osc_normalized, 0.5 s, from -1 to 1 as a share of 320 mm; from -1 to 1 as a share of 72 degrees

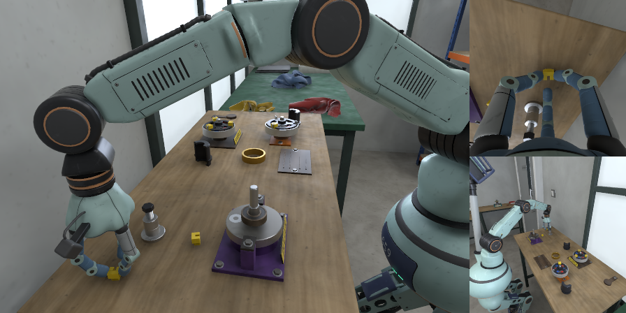R 601 167 25, 0 1 -100, 87 -49 -1, 25, tips 0 -17 147, 16 10 147, -23 13 147. Base. Camera 388 514 388, 3 -90 -44, -100 -1 -3

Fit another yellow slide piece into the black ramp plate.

[0.000, 0.000, 0.000, 0.000, 0.000, 0.000, 0.87, 0.000, 0.013, -0.007, -0.009, -0.015, -0.004, 0.000, 0.000, 0.000, 0.000, 0.000, 0.000]
